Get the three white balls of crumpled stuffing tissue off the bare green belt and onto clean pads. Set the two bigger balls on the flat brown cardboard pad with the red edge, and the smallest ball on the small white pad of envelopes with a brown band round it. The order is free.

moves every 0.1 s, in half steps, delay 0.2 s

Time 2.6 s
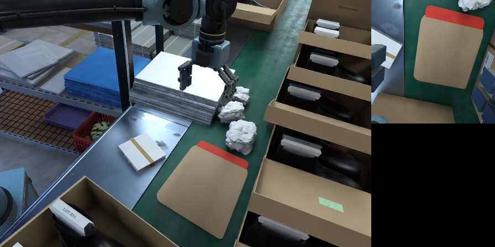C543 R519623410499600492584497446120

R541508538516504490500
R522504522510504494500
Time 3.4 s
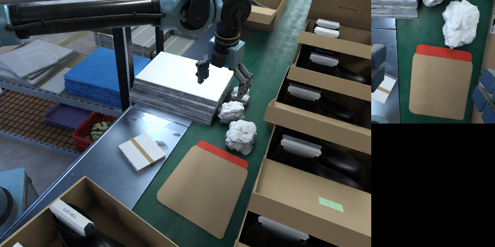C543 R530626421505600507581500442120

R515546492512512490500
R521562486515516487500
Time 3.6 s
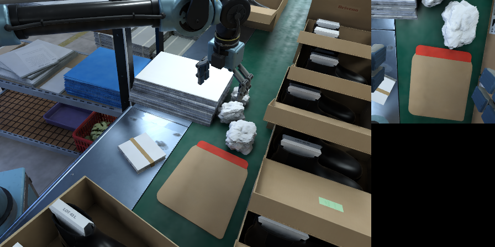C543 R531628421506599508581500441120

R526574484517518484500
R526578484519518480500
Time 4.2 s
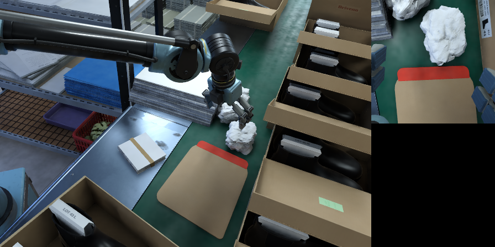C543 R539652417526594523568499426120

R505520494505506494500
hold
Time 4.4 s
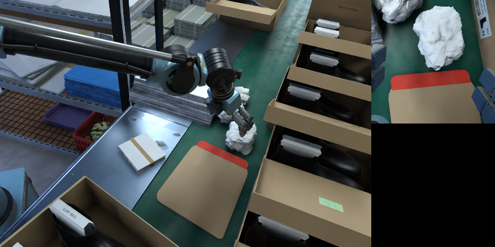C543 R541656416530592526565500424120

hold
hold
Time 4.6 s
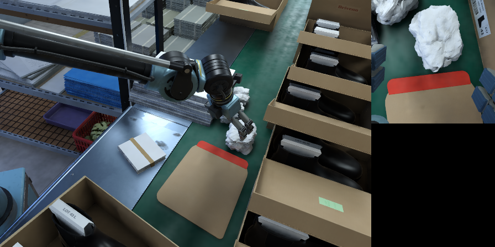C543 R541658416532591526564500423120

hold
hold
R498494499
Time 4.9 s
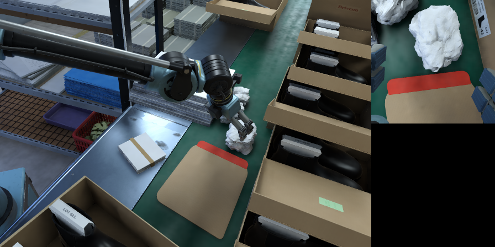C543 R541657416532591526564500423120

hold
hold
hold
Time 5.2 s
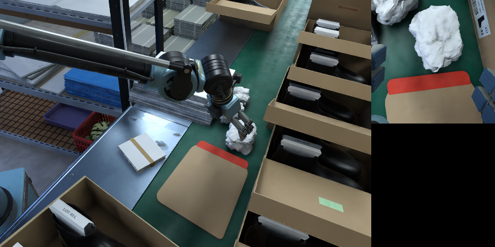C543 R541657416532591526564500423120

R503508504504500496500
R507520508510500489500
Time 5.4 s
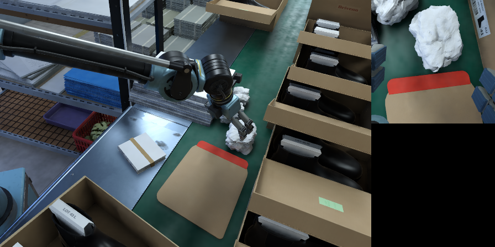C543 R541657416532591526564500423120

R513530511515500483500
R516536513517500479500
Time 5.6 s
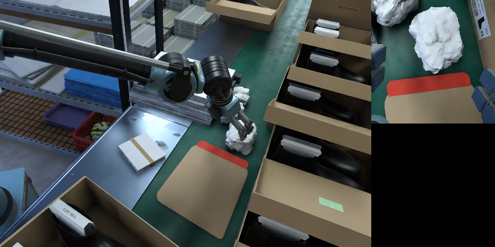C543 R542659416533590528564500423120

R518540513517500479500
R518540513518500478500
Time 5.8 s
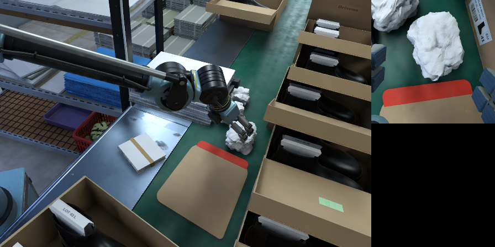C543 R544663418541585534564500424120

R522540518518500478500
R527540522516500481500
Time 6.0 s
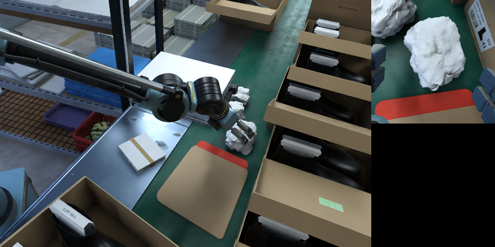C543 R545667419545581538564500423120

R531536527513500487500
R531530527510500489500
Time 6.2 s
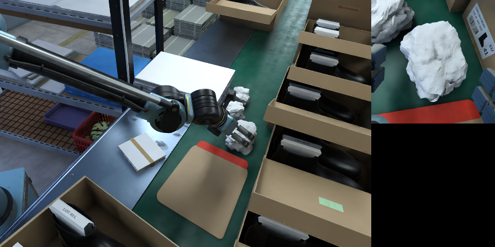C543 R548671421552574543564500423120

R529524523506500492500
R522518518505500494500
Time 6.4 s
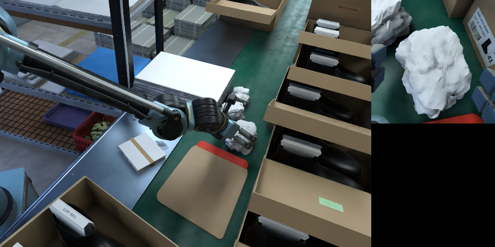C543 R552676425555569547564500423120

R513508511
hold
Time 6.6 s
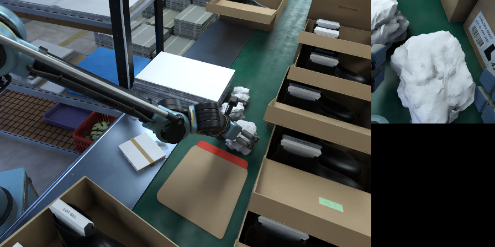C543 R555679427557567548564500423120

hold
R498496499501500498460
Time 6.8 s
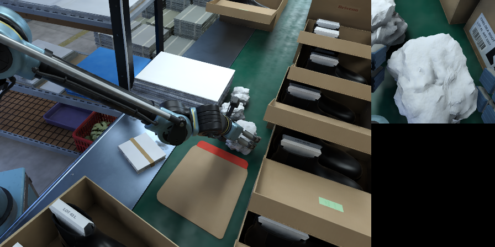C543 R556679427557566548564500423120

R498496499501500498460
R498498499500500500460
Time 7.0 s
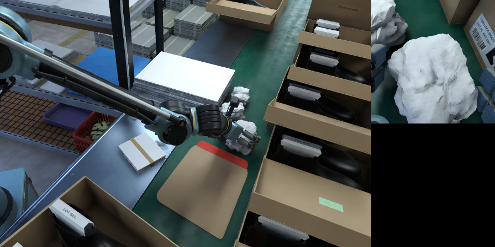C543 R556679427557566548564500423120

R498498499500500500471
hold
